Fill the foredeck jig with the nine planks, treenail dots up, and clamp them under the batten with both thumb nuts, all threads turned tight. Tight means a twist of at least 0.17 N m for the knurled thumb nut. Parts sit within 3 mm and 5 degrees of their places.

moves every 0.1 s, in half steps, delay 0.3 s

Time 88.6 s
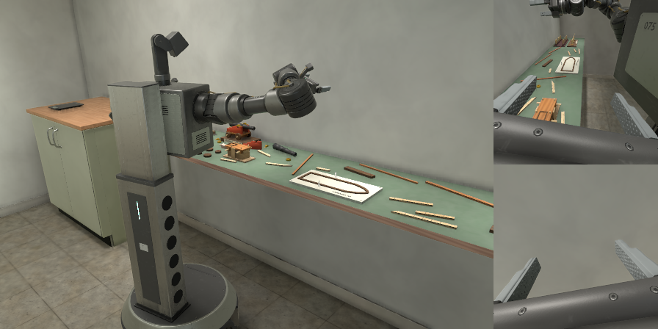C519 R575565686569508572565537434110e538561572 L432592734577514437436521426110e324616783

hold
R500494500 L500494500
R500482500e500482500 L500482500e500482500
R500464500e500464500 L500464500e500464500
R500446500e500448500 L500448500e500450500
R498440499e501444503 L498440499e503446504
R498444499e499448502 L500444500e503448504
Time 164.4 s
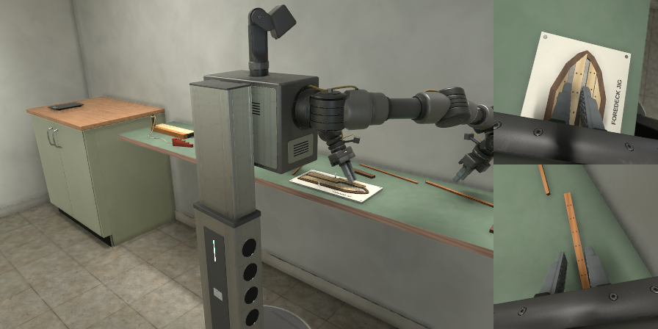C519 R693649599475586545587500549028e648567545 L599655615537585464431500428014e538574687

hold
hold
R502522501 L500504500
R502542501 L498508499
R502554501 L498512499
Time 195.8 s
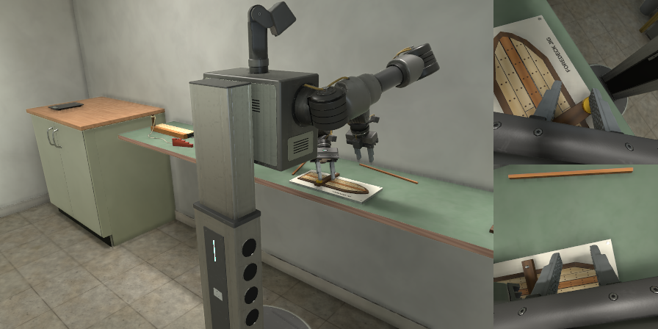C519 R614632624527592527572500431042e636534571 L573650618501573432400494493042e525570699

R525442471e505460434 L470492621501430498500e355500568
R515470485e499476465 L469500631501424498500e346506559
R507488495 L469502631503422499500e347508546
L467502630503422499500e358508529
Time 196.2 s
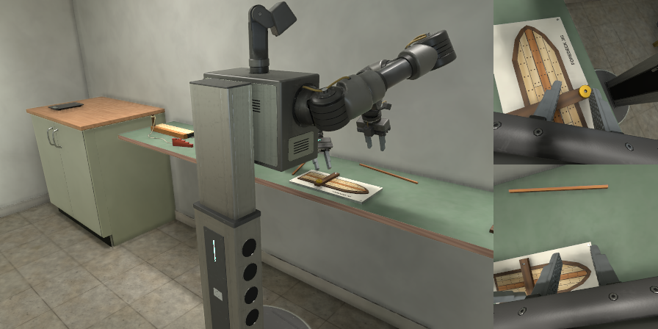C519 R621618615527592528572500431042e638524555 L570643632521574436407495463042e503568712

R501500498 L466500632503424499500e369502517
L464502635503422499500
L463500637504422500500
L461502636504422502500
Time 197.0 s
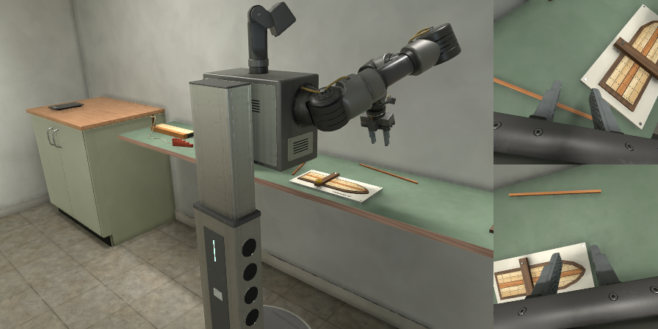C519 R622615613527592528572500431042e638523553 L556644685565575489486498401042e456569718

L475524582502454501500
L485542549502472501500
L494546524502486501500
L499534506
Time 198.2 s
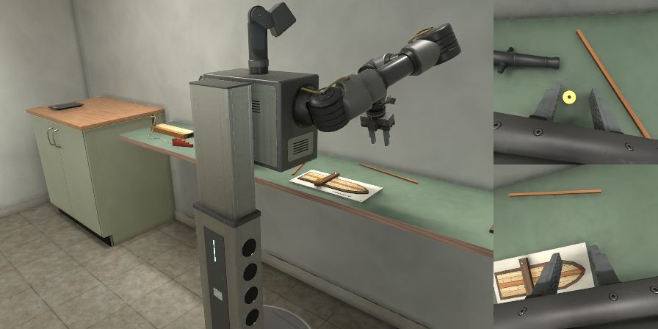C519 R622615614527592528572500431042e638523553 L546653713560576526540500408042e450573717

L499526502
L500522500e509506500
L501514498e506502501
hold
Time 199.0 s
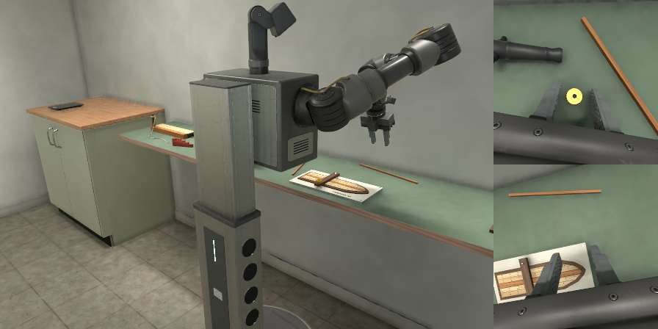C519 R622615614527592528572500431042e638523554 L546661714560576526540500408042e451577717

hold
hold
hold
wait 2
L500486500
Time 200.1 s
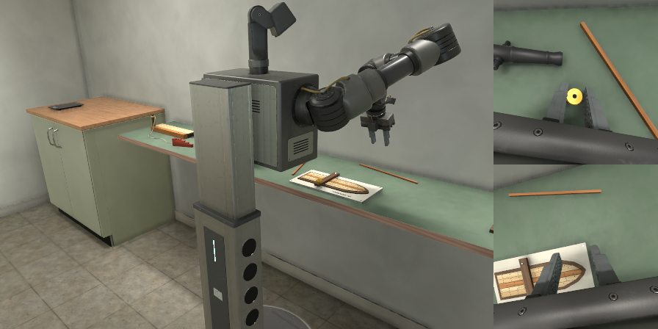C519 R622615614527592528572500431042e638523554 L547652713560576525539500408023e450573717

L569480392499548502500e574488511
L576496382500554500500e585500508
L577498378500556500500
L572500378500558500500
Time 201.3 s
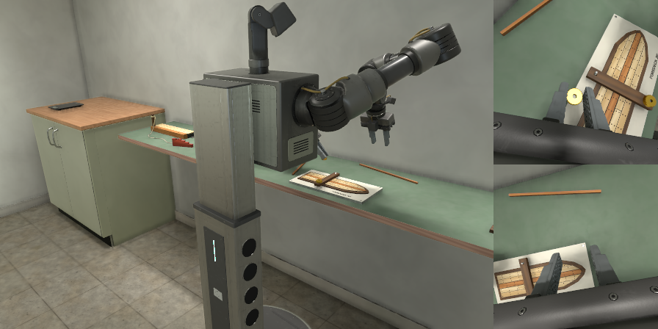C519 R622615614527592527572500431042e638523554 L583643654555576465447500415023e498569714

L510538482
L500524496
hold
hold
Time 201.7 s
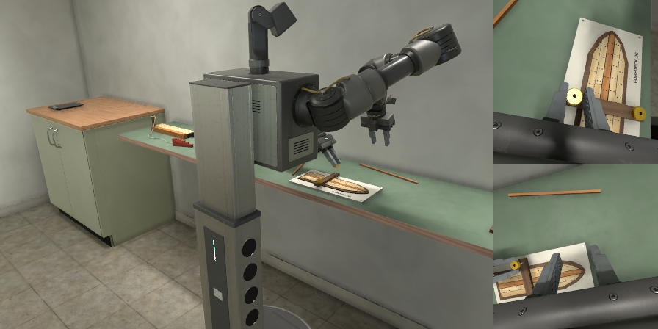C519 R622615613527592528572500431042e638523554 L589649643548576456433499426023e510572709

hold
L502506501
L501512503501500498500
L499514502
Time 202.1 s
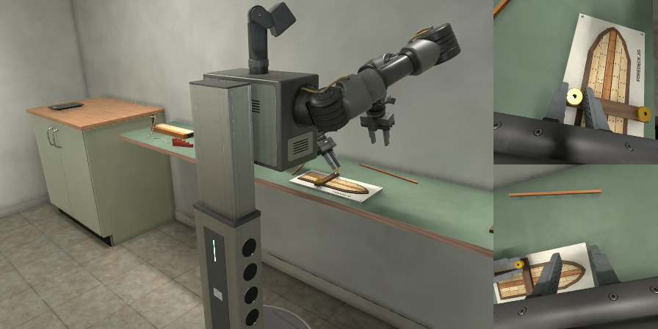C519 R622615613527592528572500431042e638523554 L589649642548576456433500426023e510573709

L498512499
L498510499
L501510498
hold
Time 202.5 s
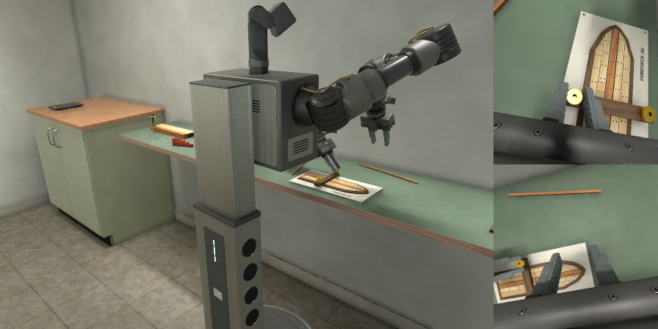C519 R622615614527592528572500431042e638523554 L589652643549576456433500426023e509575708

hold
hold
L500504500500516500500
L498504499500534500500
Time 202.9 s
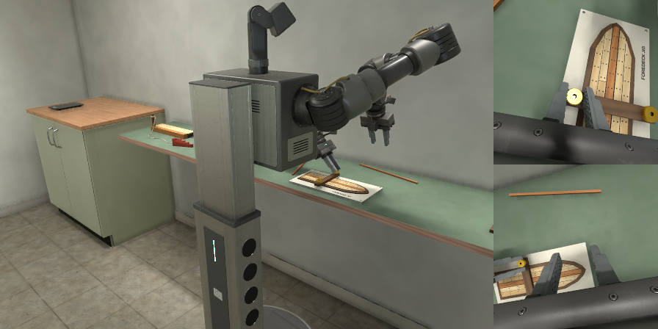C519 R622615613527592528572500431042e638523554 L589652643549576456433500426023e509576708

L499504497500556500500
L496504498502572501500
L496504498502582501500
L496504498503578499519
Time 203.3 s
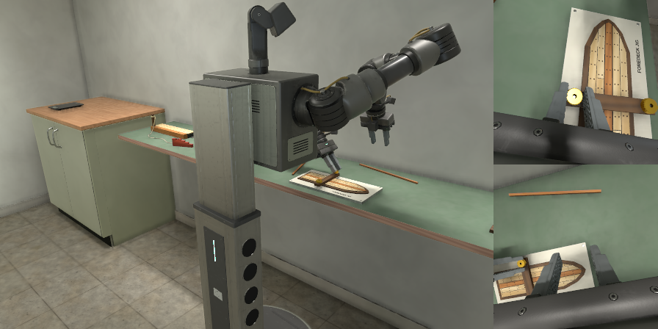C519 R622615614527592528572500431042e638523554 L589652642539575447419500441023e512574707

L498504499501550498500
L500504500501522498500
hold
L498496504
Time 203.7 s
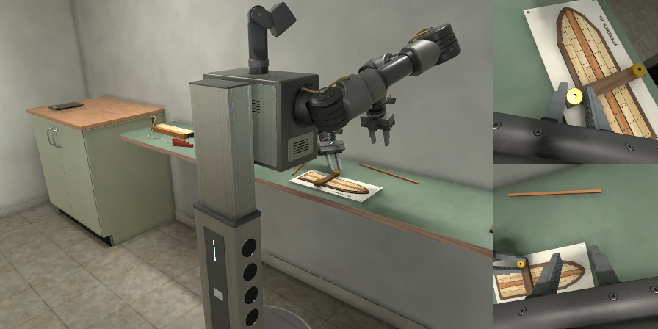C519 R622615613527592528572500431042e638523554 L588653642510575435401500485040e525568699

L498488499
L504480500
L532486504501506507500
L555496508499510513500
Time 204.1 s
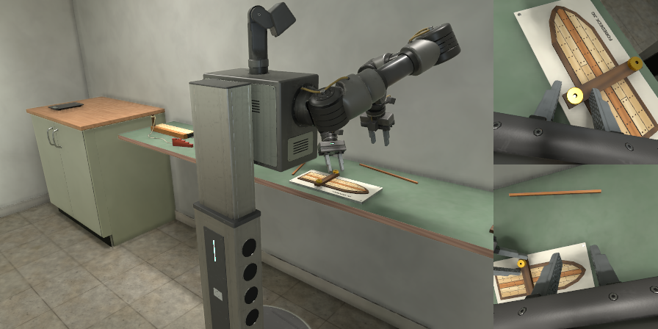C519 R622615614527592528572500431042e638523554 L588652642509576435401500487042e526567699

L549506502499510511500
L523510499
L502510501
hold
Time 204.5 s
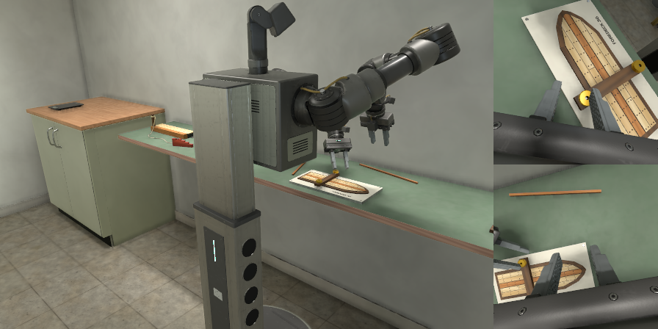C519 R622615614527592528572500431042e638523554 L596651643501575434400494492042e536566690

hold
hold
hold
L496504491508498502500
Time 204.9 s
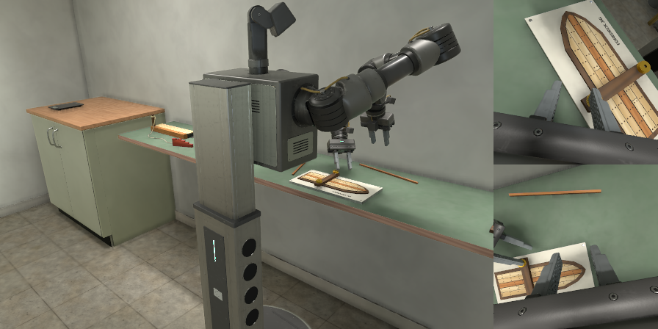C519 R622615614527592528572500431042e638523554 L596651643501575434400494493042e536566689

L489504483517494502500
L481504480521492503500
L475506491521488503500
L476506507520486504500
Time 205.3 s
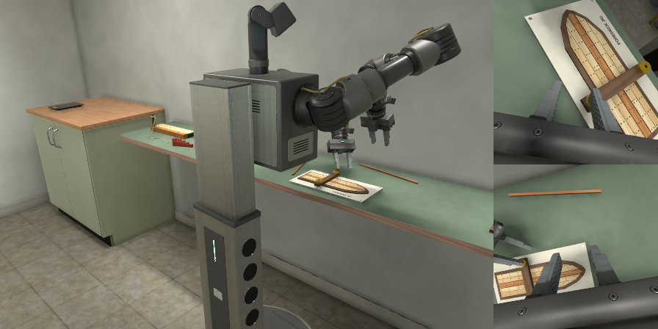C519 R622615614527592528572500431042e638523554 L595652641501579439401493490042e537565689

L479506518520482504500
L489506528520478504500
L503506531520474504500
L515506527519472506500
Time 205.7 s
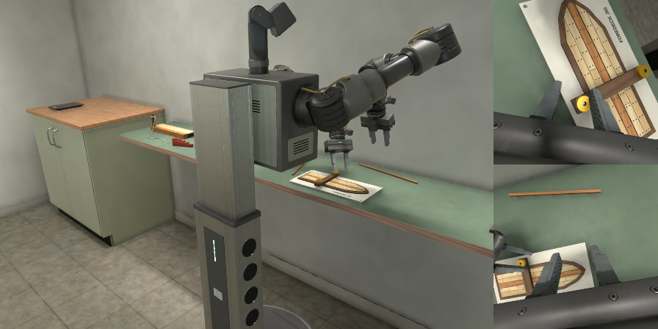C519 R622615613527592528572500431042e638523553 L591652642504587451402493479042e534561692

L524506518521470507500
L525506505520466509500
L522506494520462509500
L509506484518462510500e524488472
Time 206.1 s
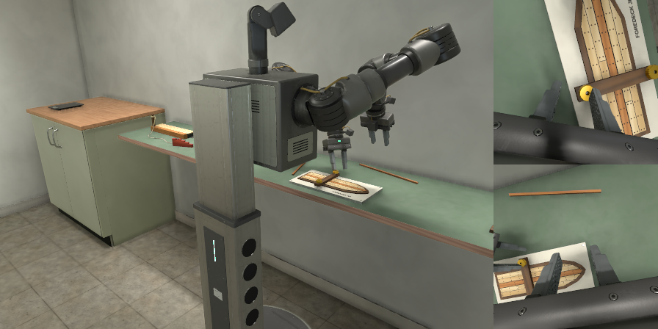C519 R622615613527592528572500431042e638523554 L594652646507593464409492460042e535559691

L496506482518462510500e522490473
L483506486515462510500
L475506495512460511500
L472504510508460507500
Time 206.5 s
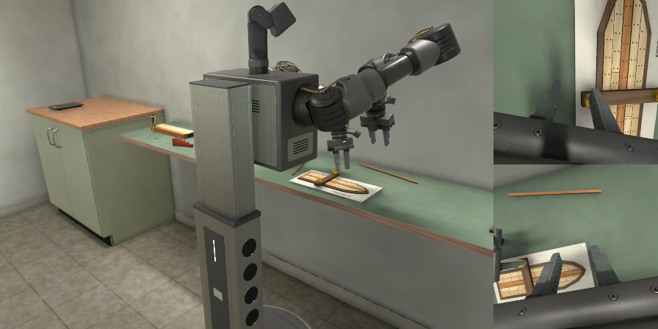C519 R622615614527592528572500431042e638523554 L595653644508597478422492438042e540556685

L476504523504460502500
L485504531500462500500
L498504533500462500500
L511504526500462500500
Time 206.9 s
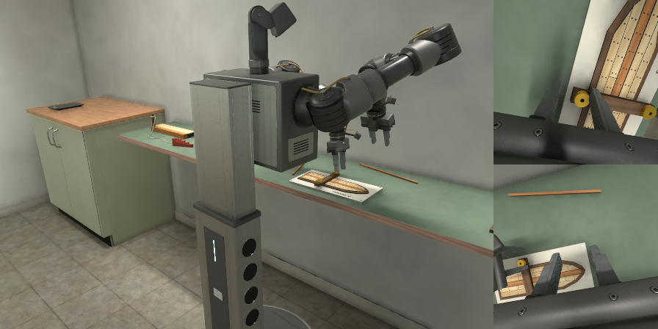C519 R622615613527592528572500431042e638523553 L591653646510598484442492419042e539557687

L517504519500460500500
L519504503500460500500
L516504491501462498500
L505504482501462498500
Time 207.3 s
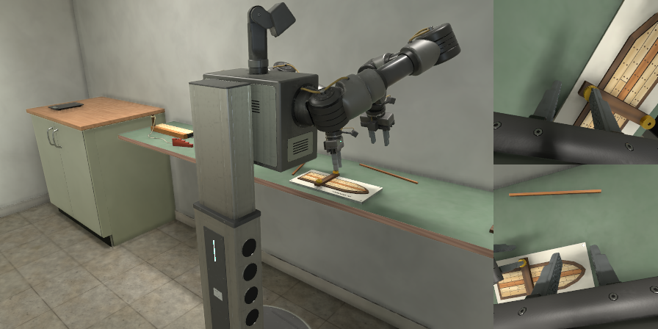C519 R622615613527592528572500431042e638523553 L592653650513598486464491407042e536558690

L491504479501460498500
L477504483500460500500
L470504492500460500500
L468504508500462500500
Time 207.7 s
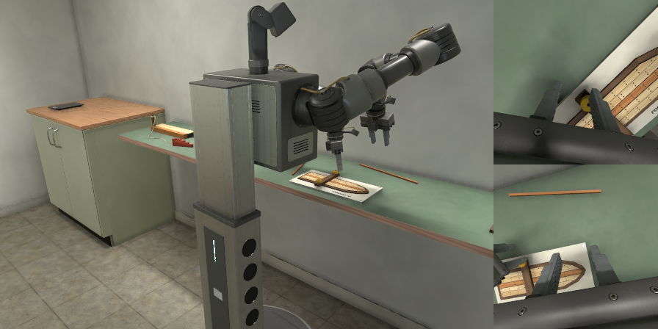C519 R622615614527592528572500431042e638523554 L593653647516598490489492401042e537560689

L471504519500462500500
L481504526502462501500
L493504528501460503500
L506504522501462503500
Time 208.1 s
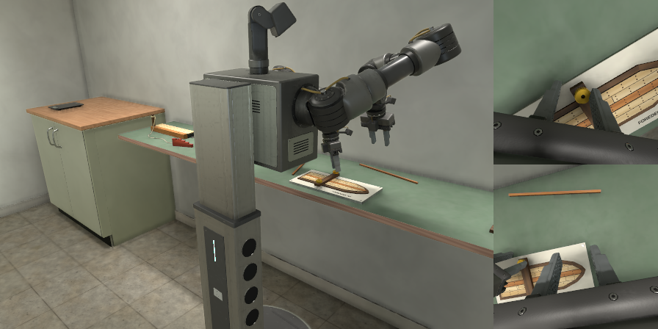C519 R622615613527592528572500431042e638523553 L588653648519598494512492401042e535562692

L516504513502462501500
L517504498501462498500
L512504486501460498500
L502504476500460500500
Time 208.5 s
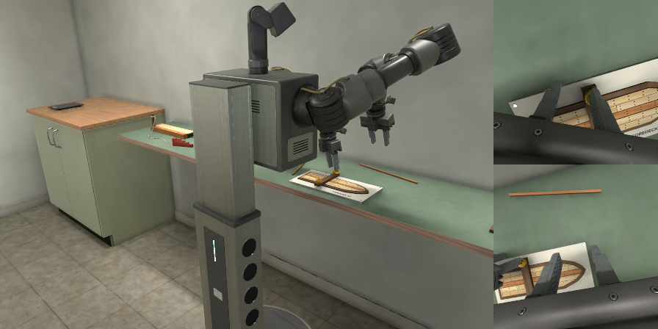C519 R622615613527592528572500431042e638523553 L588653652518598499537492407042e534563692

L489504474500460500500e523498474
L479504477500462500500e517486482
Re500498500 L470504488502462501500e511482488
L466504499501462503500e506490497
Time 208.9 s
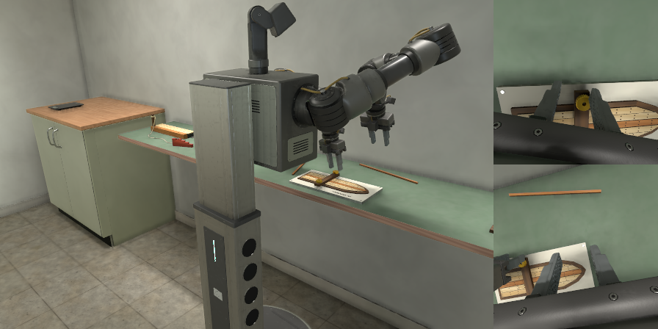C519 R622615614527592528572500431042e638523553 L588653648519598504562492422042e538564688

L470504513499462502500e500496504
L481504522499462502500e500488500
L495504525502462501500e508480490
L509504516502460501500e514484483
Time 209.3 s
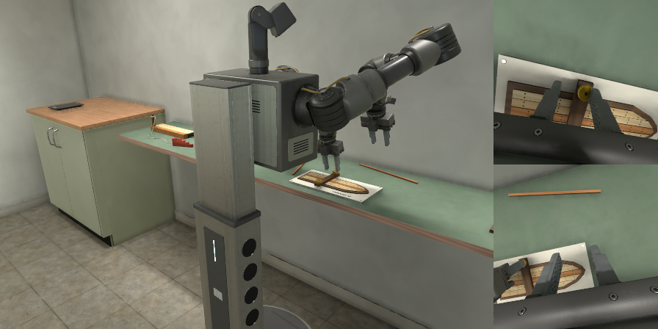C519 R622615613527592528572500431042e638523553 L584653648517598508578492438042e539561687

L517504507502460501500e521494475
L518504492500460500500e525494468
L515504481500464500500e527486463
L509504484500476500500e520488472
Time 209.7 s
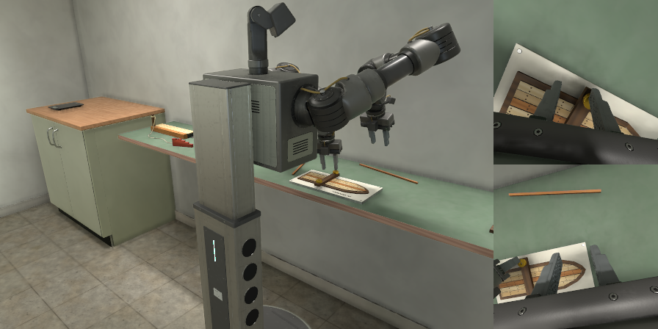C519 R622615613527592528572500431042e638523554 L584653650514598513593492463042e541558684

L506504489
hold
hold
hold
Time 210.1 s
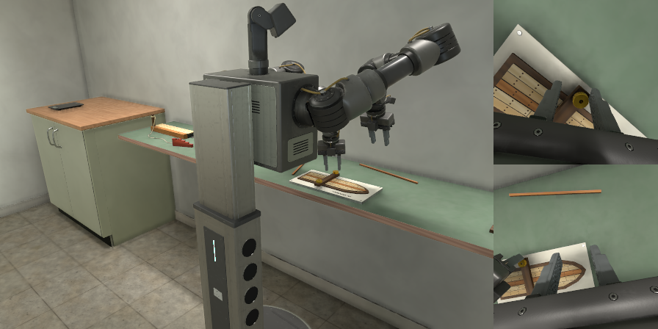C519 R622615613527592528572500431042e638522554 L586653648512598515597492477042e545556679

L495504488499486502500
L488502477499472502500e515496476
L478502474499464502500e516490475
L473504483500462500500e512488479
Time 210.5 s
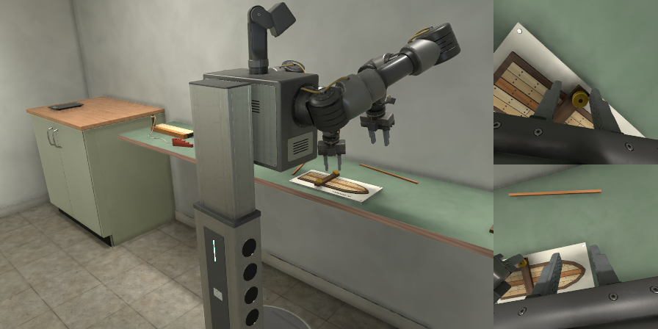C519 R622615614527592528572500431042e638523554 L585653647511598515598491483042e545556679

L471504495500462500500
L476504507499462502500e501496498
L486502517498462504500e502488496
L500502521501460503500e506488489
